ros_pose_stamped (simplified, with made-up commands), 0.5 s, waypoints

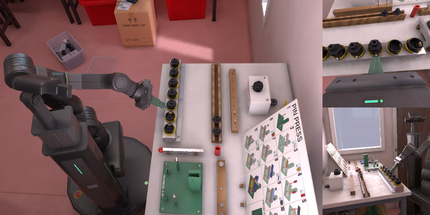R 21 -369 49, -16 -69 -71, -98 22 0, 0. Base. Camera -758 -384 1155, 57 1 -82, -13 -99 -11
pose: {position: {x: 0.0214, y: -0.3689, z: 0.0488}, orientation: {x: 0.576, y: -0.723, z: 0.239, w: 0.298}}
gripper: {position: 0.0000}
base: {forward: 0.0000, left: 0.0000, turn_left: 0.000}

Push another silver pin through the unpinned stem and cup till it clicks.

pose: {position: {x: 0.0214, y: -0.3713, z: 0.0491}, orientation: {x: 0.575, y: -0.722, z: 0.241, w: 0.300}}
gripper: {position: 0.0150}
